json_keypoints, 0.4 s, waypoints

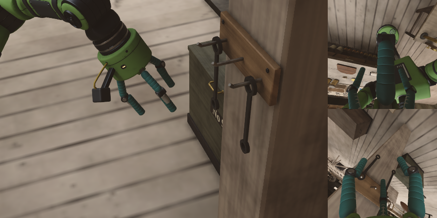R 313 -548 1369, 18 -47 -87, -42 76 -50, 78. L 349 -25 1429, 0 0 -100, 0 -100 0, 102. Camera -316 -883 1940, 68 36 -64, 43 -90 -4
{"right": {"points": [291.3, -492.0, 1472.9, 333.8, -585.1, 1393.4, 292.8, -510.8, 1344.7]}, "left": {"points": [349.0, -25.1, 1549.2, 349.0, -86.1, 1429.2, 349.0, 35.9, 1429.1]}}

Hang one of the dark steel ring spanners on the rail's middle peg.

{"right": {"points": [302.0, -487.1, 1462.1, 349.1, -580.8, 1387.6, 307.2, -515.3, 1336.7]}, "left": {"points": [348.8, -25.4, 1549.0, 348.8, -86.4, 1429.0, 348.7, 35.6, 1429.0]}}
